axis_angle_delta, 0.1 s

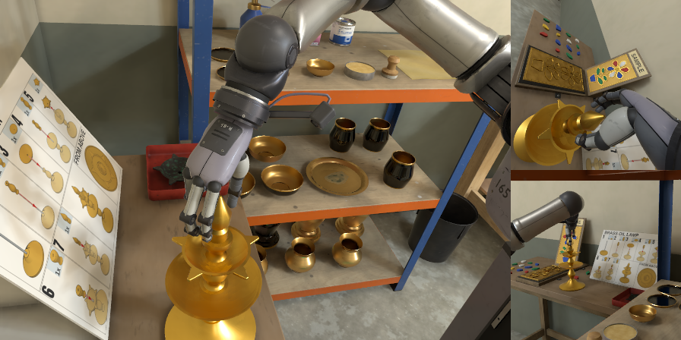R 533 39 243, 0 -1 -100, 58 82 0, 51, tips 12 7 104, 20 71 105, 5 70 105, -8 35 52. Base. Camera 549 392 578, -12 -79 -60, -99 7 10

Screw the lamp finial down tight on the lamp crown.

position: 0.0 0.0 0.9; gripper: 5.1; thumb: 0.0 0.0 0.0; index: -0.1 0.0 0.0; middle: 0.0 0.0 0.0; ring: 0.0 -0.1 0.3
base: 0.0 0.0 0.0
